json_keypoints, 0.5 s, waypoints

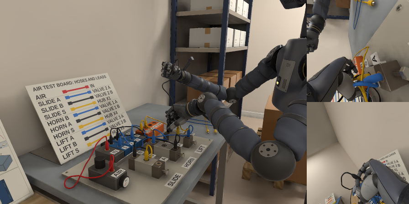R 563 -94 1137, -20 98 6, 89 15 44, 0, tips 18 35 106, 19 56 107, 7 45 62, -10 43 56, -22 42 51. L 562 65 908, 75 15 -64, -18 98 1, 12, tips 17 -28 107, 17 -65 108, 6 -43 72, -10 -41 62, -22 -39 57. Base. Camera 448 938 1251, 18 -95 -25, -98 -19 0
{"right": {"points": [586.4, -211.2, 1129.8, 554.0, -95.3, 1133.0, 571.7, -92.3, 1141.8], "thumb": [18.2, 35.4, 105.6], "index": [18.8, 55.7, 106.8], "middle": [6.7, 45.1, 62.3], "ring": [-9.9, 43.1, 56.1], "little": [-21.9, 42.4, 51.3]}, "left": {"points": [471.8, 47.4, 984.7, 559.2, 80.5, 907.7, 565.0, 49.3, 907.4], "thumb": [17.3, -27.7, 106.9], "index": [17.4, -65.4, 107.7], "middle": [6.2, -43.4, 72.5], "ring": [-10.2, -41.1, 62.0], "little": [-21.6, -39.4, 56.6]}, "base": [0.0, 0.0, 0.000]}

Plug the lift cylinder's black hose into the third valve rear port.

{"right": {"points": [586.7, -211.4, 1129.6, 554.3, -95.4, 1132.9, 572.0, -92.4, 1141.7], "thumb": [19.2, 53.4, 96.6], "index": [23.8, 36.9, 92.2], "middle": [6.7, 45.1, 62.2], "ring": [-10.1, 43.0, 55.9], "little": [-21.4, 41.9, 51.6]}, "left": {"points": [473.9, 47.5, 998.5, 551.8, 78.7, 911.3, 557.6, 47.7, 911.0], "thumb": [18.1, -27.7, 105.9], "index": [17.3, -65.0, 107.4], "middle": [6.2, -43.4, 74.3], "ring": [-10.2, -39.9, 69.3], "little": [-20.7, -39.4, 59.4]}, "base": [0.0, 0.0, 0.001]}
